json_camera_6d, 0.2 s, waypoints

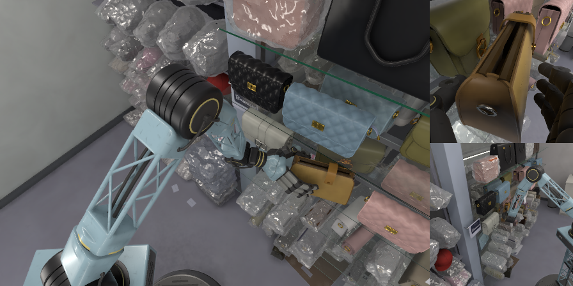R 341 111 1001, 94 28 18, -13 81 -57, 118, tips 0 -70 176, 30 69 178, 0 72 178, -30 73 178. Camera 1241, -12 -59 -80
{"arm": {"position": [0.341, 0.111, 1.001], "rotation": [0.301, -0.515, -0.803, -0.134, 0.810, -0.570], "gripper": 0.118, "thumb": [0.000, -0.070, 0.176], "index": [0.030, 0.069, 0.178], "middle": [0.000, 0.072, 0.178], "ring": [-0.030, 0.073, 0.178]}}

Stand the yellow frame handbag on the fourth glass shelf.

{"arm": {"position": [0.336, 0.110, 1.002], "rotation": [0.305, -0.542, -0.783, -0.056, 0.811, -0.583], "gripper": 0.116, "thumb": [0.000, -0.071, 0.176], "index": [0.030, 0.068, 0.178], "middle": [0.000, 0.069, 0.178], "ring": [-0.030, 0.071, 0.178]}}
